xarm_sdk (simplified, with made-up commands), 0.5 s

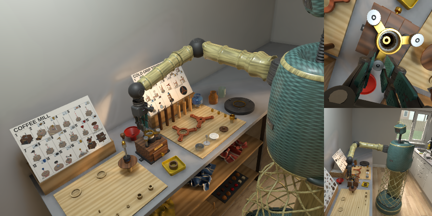R 782 -307 172, 0 0 -100, 63 78 0, 23. Base. Camera 585 813 968, 6 -85 -52, -99 0 -11
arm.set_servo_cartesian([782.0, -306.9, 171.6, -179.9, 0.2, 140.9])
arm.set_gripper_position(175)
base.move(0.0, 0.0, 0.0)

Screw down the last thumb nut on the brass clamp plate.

arm.set_servo_cartesian([781.3, -307.4, 171.1, -180.2, 0.2, 81.6])
arm.set_gripper_position(152)
